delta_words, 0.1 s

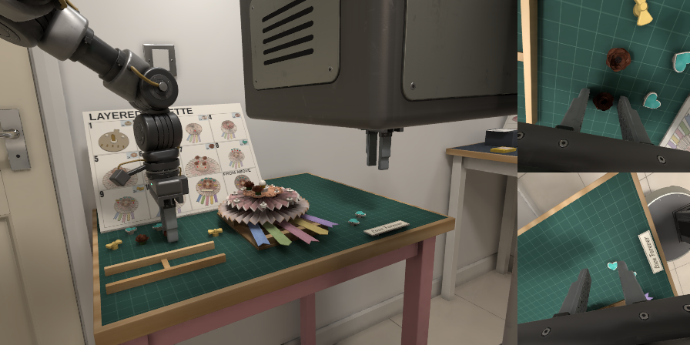R 263 156 727, 0 100 0, 21 0 -98, 38. L -198 263 634, 0 100 1, -45 0 89, 40. Base. Camera 279, -1 22 97, 100 5 0

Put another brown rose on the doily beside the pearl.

R right 0 L right 0 close 4 B500500500
